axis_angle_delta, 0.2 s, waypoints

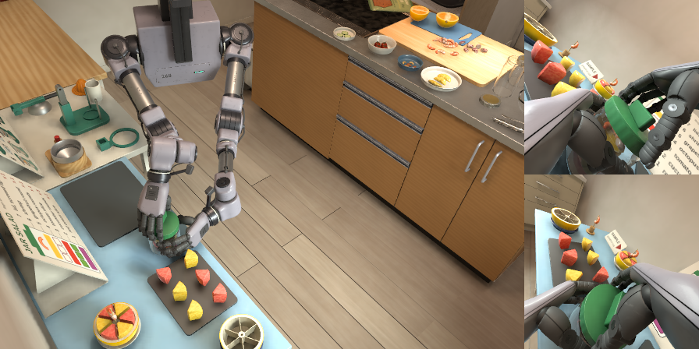R 691 -173 106, 0 0 -100, 89 -45 0, 91, tips 13 -10 123, 25 95 125, 5 97 125, -15 91 121, -36 85 110. L 689 -176 62, -22 -97 -11, -98 22 0, 84, tips 15 6 124, 25 -92 126, 5 -94 126, -15 -96 122, -38 -93 107. Base. Camera 1541 -168 1144, -67 23 -71, 28 96 4

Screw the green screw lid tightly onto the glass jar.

right position: 0.0 -0.1 0.0; rotation: 0.00 0.01 -1.00 11.0; gripper: 7.6; thumb: 0.6 3.7 0.4; index: -0.2 -2.2 0.0; middle: 0.0 -1.3 0.0; ring: 0.0 -0.6 0.0; little: -0.1 0.3 -0.1
left position: 0.0 0.0 0.0; rotation: -0.28 0.65 0.70 0.3; gripper: 7.0; thumb: 0.0 -3.4 0.1; index: 0.1 1.8 0.0; middle: 0.0 1.1 -0.1; ring: -0.1 0.5 0.0; little: -0.5 0.2 0.0
base: 0.0 0.0 0.0
